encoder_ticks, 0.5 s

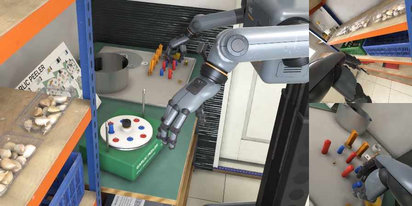R joints -48 49 23 104 73 -36 -21, 274 -603 37, 0 0 -100, 100 -10 0, 24, tips 17 27 123, 25 67 124, 6 67 124, -13 40 66. L joints 65 134 -65 123 -88 55 -134, 428 430 385, 0 -1 -100, -87 -50 1, 96, tips 17 13 122, 29 -106 123, 6 -107 125, -18 -107 121. Torso joints 742. Base. Camera 593 1201 958, -10 -83 -54, -99 10 3
1507,2606,2309,3230,2878,1636,1809,24,17,27,123,25,67,124,6,67,124,-13,40,66,2785,3573,1307,3446,1049,2678,522,96,17,13,122,29,-106,123,6,-107,125,-18,-107,121,742,0,0,2048

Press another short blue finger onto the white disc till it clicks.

1509,2604,2306,3229,2875,1638,1808,15,17,32,123,25,64,124,6,62,124,-13,40,67,2785,3573,1306,3446,1049,2677,522,96,17,13,122,29,-106,123,6,-107,125,-18,-107,121,742,0,0,2048
